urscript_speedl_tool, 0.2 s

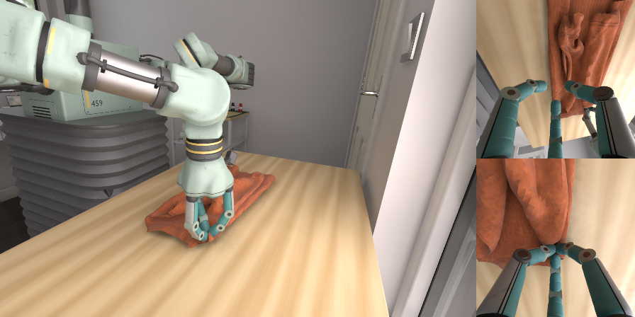R -45 272 385, 3 100 5, 54 3 -84, 2, tips 0 -8 146, 8 3 146, -10 5 146. L -93 181 614, 10 99 -14, 99 -9 6, 34, tips 0 25 147, 21 -12 146, -22 -13 147. Base. Camera 1050, 1 32 95, 100 -5 0

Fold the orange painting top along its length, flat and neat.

speedl(in_tool([0.006, -0.002, -0.013, 0.00, 0.00, 0.00]), a=5) # right
rq_move(254) # right
set_thumb([0.000, 0.000, 0.000]) # right
set_index([0.000, 0.000, 0.000]) # right
set_middle([0.000, 0.000, 0.000]) # right
speedl(in_tool([0.000, 0.000, 0.000, 0.00, 0.00, 0.00]), a=5) # left
rq_move(193) # left
set_thumb([0.000, 0.000, 0.000]) # left
set_index([0.000, 0.000, 0.000]) # left
set_middle([0.000, 0.000, 0.000]) # left
set_base([0.000, 0.000, 0.00])
